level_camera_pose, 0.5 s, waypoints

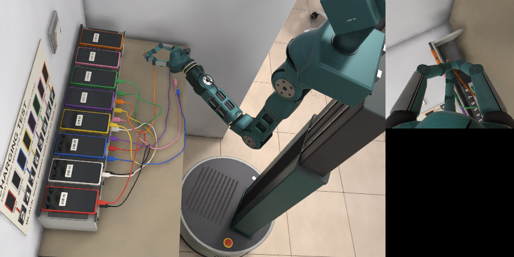R 22 1121 915, -92 26 30, -9 61 -79, 0, tips 0 -4 149, 9 5 152, -9 5 152. Base. Camera 1228, 15 87 47, 99 -17 0
R505780479408526530491561421000t500500500i500500500m500500500 B500500500

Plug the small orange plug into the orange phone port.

R504778479404520520495555417000t500503498i483492490m517492489
